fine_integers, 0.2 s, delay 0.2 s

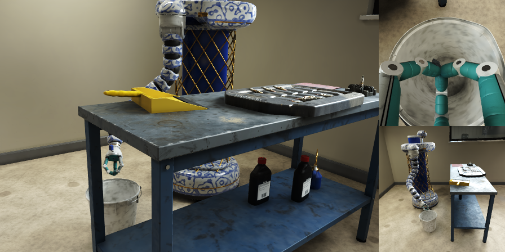R 690 -393 343, 68 18 -71, -18 -90 -40, 0, tips 0 -10 132, 6 3 133, -7 4 132. Camera 2146 178 1031, -96 -12 -26, -13 99 3
69010,-39282,34273,-26071,4597,-9887,19,0,-1020,13234,561,298,13276,-685,357,13230

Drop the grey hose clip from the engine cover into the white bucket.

69027,-39226,30616,-26072,4595,-9884,29,0,-750,13045,1,62,12881,-210,159,12878
